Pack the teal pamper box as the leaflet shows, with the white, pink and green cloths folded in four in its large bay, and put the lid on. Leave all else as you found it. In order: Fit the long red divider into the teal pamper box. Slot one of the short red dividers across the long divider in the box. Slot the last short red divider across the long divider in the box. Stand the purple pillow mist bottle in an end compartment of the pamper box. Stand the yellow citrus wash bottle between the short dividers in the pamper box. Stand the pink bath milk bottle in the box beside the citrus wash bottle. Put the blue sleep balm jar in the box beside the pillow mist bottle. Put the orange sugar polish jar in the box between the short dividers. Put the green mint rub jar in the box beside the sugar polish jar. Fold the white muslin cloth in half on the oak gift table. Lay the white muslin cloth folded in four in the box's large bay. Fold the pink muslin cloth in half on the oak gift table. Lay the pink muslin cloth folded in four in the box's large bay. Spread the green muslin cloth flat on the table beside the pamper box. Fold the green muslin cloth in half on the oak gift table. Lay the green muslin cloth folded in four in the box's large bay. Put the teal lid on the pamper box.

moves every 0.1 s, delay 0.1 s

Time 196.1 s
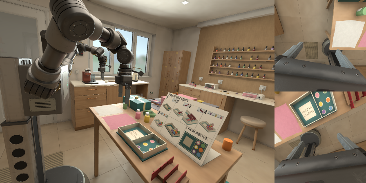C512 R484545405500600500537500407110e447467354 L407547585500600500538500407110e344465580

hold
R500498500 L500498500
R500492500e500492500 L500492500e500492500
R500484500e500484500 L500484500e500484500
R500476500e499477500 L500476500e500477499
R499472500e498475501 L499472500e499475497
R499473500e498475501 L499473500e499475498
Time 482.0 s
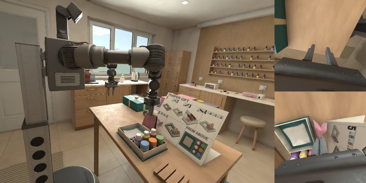C512 R529584452500600501583499556003e517490397 L440578542500600500418500443036e405481583

hold
hold
hold
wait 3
R498500498e500496498
R496501497
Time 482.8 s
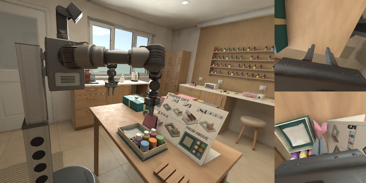C512 R529584452500600501583499556003e517489397 L440578542500600500418500443036e405481583

R492501495501500499500
R489503492501500498500
R485503489501500498500
R483505487502500498500
R481505487502500498500
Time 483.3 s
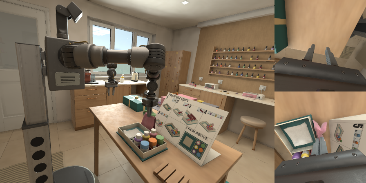C512 R524586448503600502582497557003e516490392 L440578542500600500418500443036e405481583

R481506487502500498500
R482507488502500497500
R483508488503500495500
R483510488504500494500
R483511488505500494500
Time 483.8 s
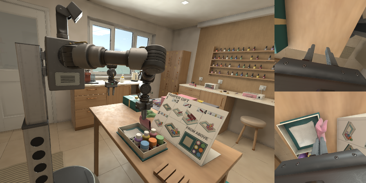C512 R515589442509599506582489556003e515494383 L440578542500600500418500443036e405481583

R484512489505500493500
R485512489505500493500
R485513490506500492500e494512486
R485513490506500492500
R485513490506500492500
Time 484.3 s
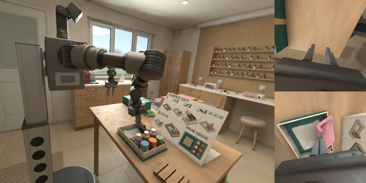C512 R507595437522597515580474555003e513500375 L440578542500600500418500443036e405481583

R486513490506500492500
R486514490506500492500
R485514490506500493500
R485514490506500493500
R485513491505500493500
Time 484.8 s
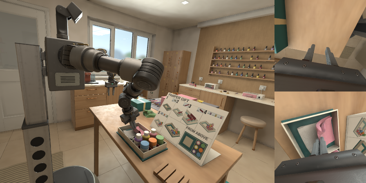C512 R500602432534591524575459551003e507510364 L440578542500600500418500443036e405481583

R487511492505500493500
R489508493505500494500
R494505494504500495500
R497502496503500496500
hold
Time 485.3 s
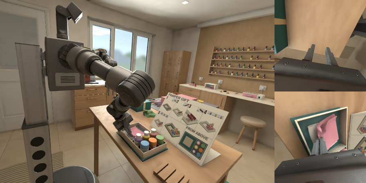C512 R495607428543585529571448548003e496520350 L440578542500600500418500443036e405481583

hold
R501499502
hold
hold
R498500498
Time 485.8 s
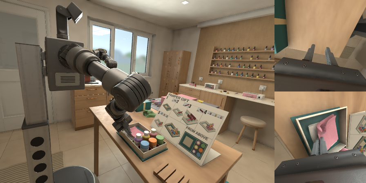C512 R495607428544585530570447548003e495521349 L440578542500600500418500443036e405481583

R498501496500500500510
R499500497
R502499500500500500517
R503498501
R503498502
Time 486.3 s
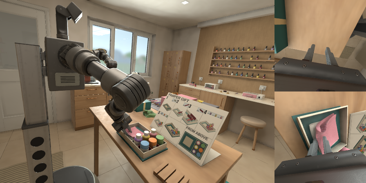C512 R495607427544585530570447548020e495520349 L440578542500600500418500443036e405481583

hold
R500498500
R498495498
R496491497
R494487496
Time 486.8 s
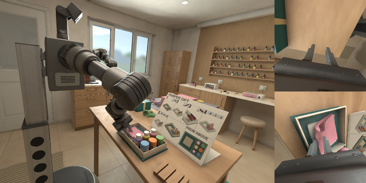C512 R495606427544585530570447548020e495519348 L440578542500600500418500443036e405481583

R492485497
R491486499500499502500
R494489499498500503504
R497490501497500505500
R501489499496500505500
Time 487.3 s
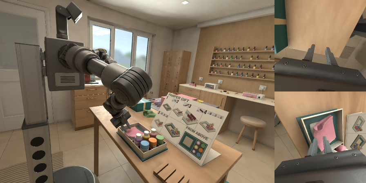C512 R491599426541586530571449549022e499512352 L440578541500600500418500443036e405481583

R501490500496500506500e531462545
R502489497495500506503e530450549
R506486497493501508500e526445553
R508483499491502510503e518452547
R510484505490503512500e510462536
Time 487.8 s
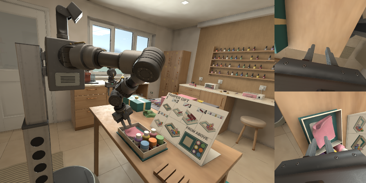C512 R492593426531592523576461552030e512491372 L440578542500600500418500443036e405481583

R513487508490503512503e505473523
R516488510491504512500e502481515
R515489510491504512500e502487511
R514489510492503512500e501492511
R513489510493503511503e502496508
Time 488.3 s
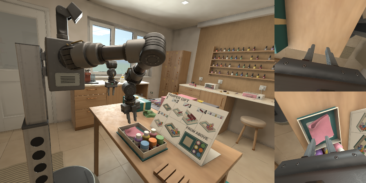C512 R499586430512599508585486551033e513482380 L440578542500600500418500443036e405481583

R510492508494502509500e502499507
R506494505496502506500e502501504
R502498502
hold
hold
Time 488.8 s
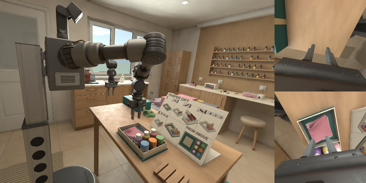C512 R503583433500600500587500549036e514482382 L440578542500600500418500443036e406481583

R500500500
hold
R501500502 L501500500500499500500
R501499505501502500500 L504499499499498499500
R503498511502505500500e501507500 L509498498499496498500
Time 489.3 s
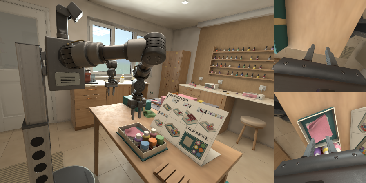C512 R503583434500600501588499548036e514482383 L441578541501600500419500442036e406481583

R505497517504508500500e501512499 L515498498498494497500
R507496525506511500503e502510501 L521497497497491495503
R509495532507513500500 L526496496496489494500
R510494537508515500500 L529495496496487493505
R510494538508516501500 L531495496496486493500
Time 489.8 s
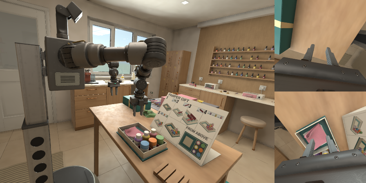C512 R507581446501599510595495530039e515485386 L452577540509599495429503430041e406483583

R510493537508516501504 L531496496496486493500
R511493537509516500500 L531496495496487493500
R511493537509516500500 L531495495496487493503e506502495
R510494536508516500500 L531494496496487493500
R510493537508516500503 L531494497496486493500
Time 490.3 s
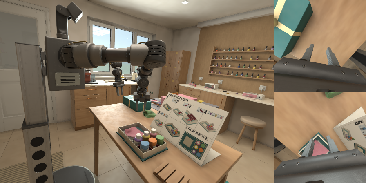C512 R512578465505597523600494502043e516487393 L467574537522597492448505415044e409485581

R511493537508516500500e502501517 L531495497496486493500
R511493538509516500500e501499520 L531495496496486493503
R511494537509516500500 L531495496496487492500
R511494536509516500503 L530495496496487492500
R511493536508515500500 L530495497496487493500
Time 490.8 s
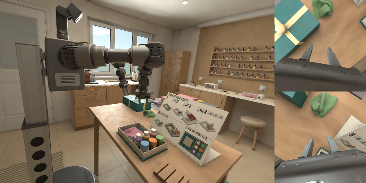C512 R518575483513593534596496474049e517487403 L482572535536593492470503405047e413488578

R510493534508514500500 L529495497496487494503
R509494529507513500500 L524496498497489494500
R507496522505510500500 L518497498498492495500
R505497514503507500500 L512497498499495497500
R503498508 L507498499499497498500
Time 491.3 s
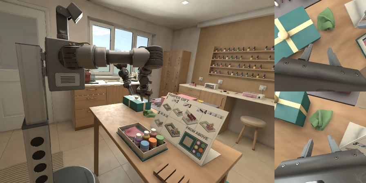C512 R523573496521589540589500455049e517489411 L494570534544589494486500401050e416491574

R501498503501501500500 L503499499
R500499501
hold
hold
R499502501500502499500 L496500500
R497505502501504499497 L492500501500501501497
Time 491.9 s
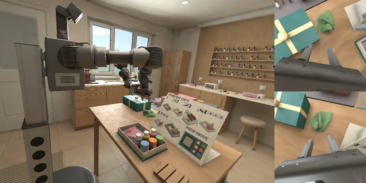C512 R523572497522589540588500453049e517489412 L494570534545589494487500401050e416491574

R495511504501506499500 L486499502500503501500e493494507
R494515506501509500500 L481498502500505502500
R492520508501513499496 L475498503501506502500
R491523509502515499491e497514525 L470499503501507503496
R490526510502516499500 L467499504501508503500
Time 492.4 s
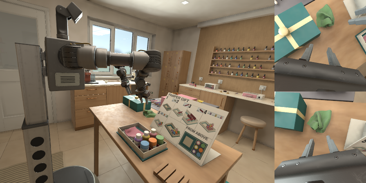C512 R520581500530588538579500439037e516495420 L484569535542590492479501402043e411489580

R491526510502516499497 L466498503501508503500
R494526511501515498500 L467497503501508503500
R498527511501513498500 L467498503501508504495
R503527511501510499500 L467498503500508504500e481491513
R507526511500507500500 L468499503500508503500
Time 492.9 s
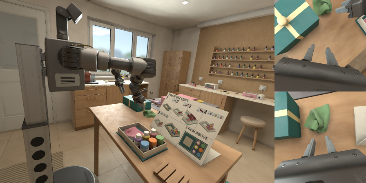C512 R518594506540586531562500422034e513505433 L467568537536593488466500406038e401486587

R508523510500505500500 L471499502501507503500
R508519509500504500500 L476499502501506502500
R506513506500503500500 L484498502500504502500
R504509504e496504507 L489499501500502501497
L495500500500501501497
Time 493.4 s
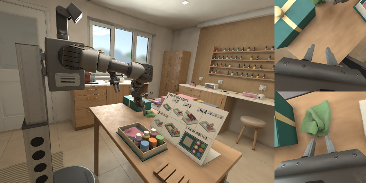C512 R521603510541587528557500418034e510511438 L457568538532594485458500409038e395484591

L498500499500501501497
hold
L500500500500500500500
L500500500
hold
hold
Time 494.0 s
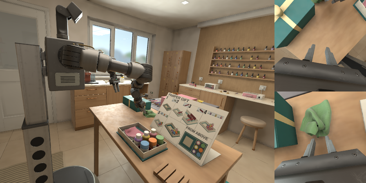C512 R522603510541586529557500418034e510511439 L456568538531594485457500410035e395484591

R501501500
R502503501
R503506502
R504508503
R505511504
